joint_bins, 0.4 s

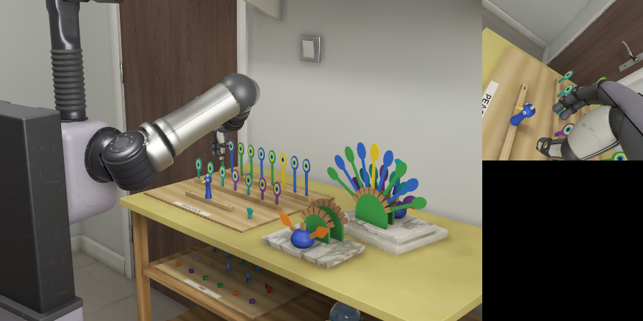R joints 120 24 50 80 -32 -35 -30, 578 18 174, -3 10 -99, 55 83 7, 34, tips 13 16 105, 20 63 106, 6 63 105, -9 34 56. Torso joints 729. Base. Camera -810 -1106 660, 77 58 -27, 60 -80 -1

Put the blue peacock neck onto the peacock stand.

108 100 130 100 124 124 112 108 128 128 128 128 128 128 128 128 128 128 128 128 128 128 128 128
